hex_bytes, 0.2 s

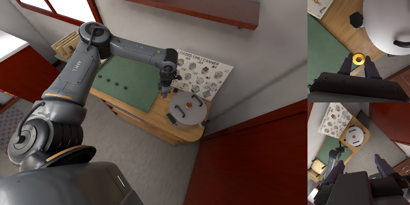R 220 45 126, 5 98 19, 41 16 -90, 94. L 68 602 374, 0 100 0, 18 0 -98, 37. Base. Head 47 63. Camera 790, 0 89 46, 100 0 0

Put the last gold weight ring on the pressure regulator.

8008008008008008000009FB9786E5800800800B5B800800800800800
